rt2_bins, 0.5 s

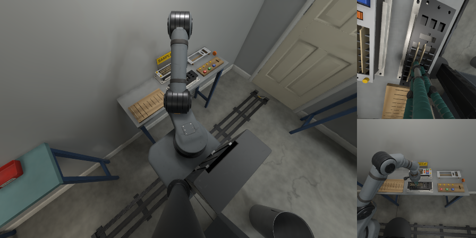R 507 -321 62, 1 0 -100, -50 -86 0, 12. Base. Camera -14 130 799, 32 -27 -91, -64 -77 0

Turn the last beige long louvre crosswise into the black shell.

0 129 158 143 127 130 157 216 128 128 128
